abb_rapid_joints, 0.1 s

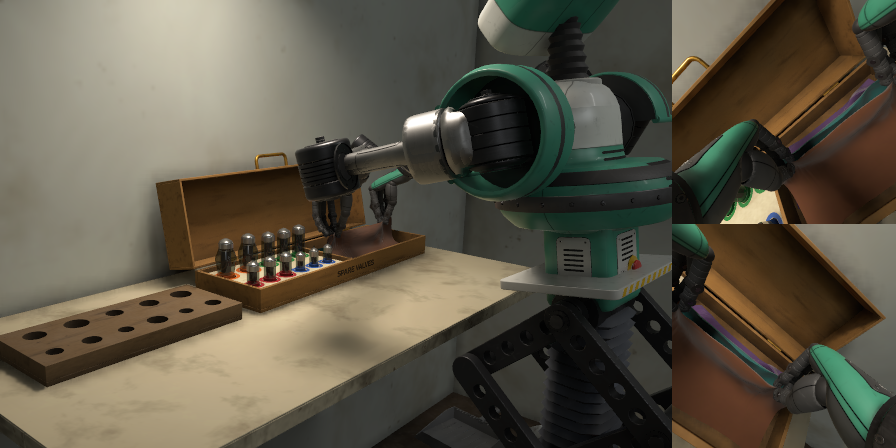R joints -56 137 41 91 82 -28 45, 618 -224 868, -1 2 -100, 98 20 -1, 0, tips 15 38 125, 22 50 126, 4 50 125, -13 47 122, -28 49 109. L joints 82 16 -82 82 40 -76 69, 598 -28 867, 0 1 -100, -100 0 0, 0, tips 17 -39 124, 22 -52 126, 5 -49 124, -13 -47 121, -28 -49 110. Torso joints 225. Base. Camera -437 1055 1209, 67 -71 -21, -72 -69 2
T_ROB_R: MoveAbsJ [-56.4,137.2,40.9,91.3,82.4,-28.1,44.6], vmax, fine, tool0;
T_ROB_R: g_MoveTo 0.0;
T_ROB_R: Set_thumb [15.3,37.6,125.0];
T_ROB_R: Set_index [21.6,50.3,125.6];
T_ROB_R: Set_middle [3.9,49.9,125.0];
T_ROB_R: Set_ring [-12.5,46.8,121.6];
T_ROB_R: Set_little [-27.7,49.4,109.5];
T_ROB_L: MoveAbsJ [82.3,15.9,-82.4,82.4,39.7,-76.2,69.0], vmax, fine, tool0;
T_ROB_L: g_MoveTo 0.0;
T_ROB_L: Set_thumb [16.9,-38.7,124.1];
T_ROB_L: Set_index [22.4,-51.6,126.0];
T_ROB_L: Set_middle [4.6,-48.7,123.9];
T_ROB_L: Set_ring [-12.8,-47.1,121.4];
T_ROB_L: Set_little [-27.8,-49.2,109.6];
Set_torso [225.4];
Set_base [0.0,0.0,0.0];

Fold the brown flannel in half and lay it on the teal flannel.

T_ROB_R: MoveAbsJ [-59.1,139.4,41.7,87.3,84.1,-26.9,43.0], vmax, fine, tool0;
T_ROB_R: Set_thumb [17.3,57.8,117.5];
T_ROB_R: Set_index [20.1,39.8,121.7];
T_ROB_R: Set_middle [4.4,45.3,122.5];
T_ROB_R: Set_ring [-12.5,46.7,121.6];
T_ROB_R: Set_little [-27.6,49.4,109.5];
T_ROB_L: MoveAbsJ [81.6,14.8,-82.6,78.9,39.2,-74.0,67.8], vmax, fine, tool0;
T_ROB_L: Set_thumb [17.0,-55.5,117.6];
T_ROB_L: Set_index [20.2,-39.5,121.0];
T_ROB_L: Set_middle [4.7,-46.2,122.5];
T_ROB_L: Set_little [-27.7,-49.1,109.6];
Set_base [-0.1,0.1,0.0];
